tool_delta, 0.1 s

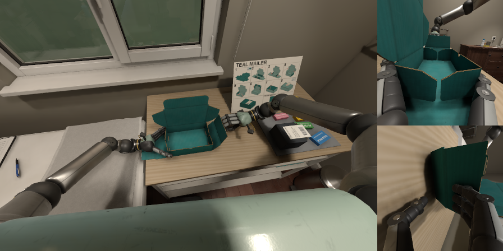R 189 606 408, -88 45 -15, -45 -89 -8, 50, tips 0 -35 145, 23 33 147, 0 33 147, -23 33 146. L -101 625 334, 99 -4 12, 12 1 -99, 126, tips 0 82 142, 23 -93 138, 0 -88 139, -23 -87 139. Base. Head -5 55. Camera 670, 0 82 57, 100 0 0

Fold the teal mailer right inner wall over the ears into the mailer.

R500526525496500500501t500500500i500500500m500500500r500500500 L498500501500503499500t500487506i500505504m500506503r500512506 B500500500 E500500
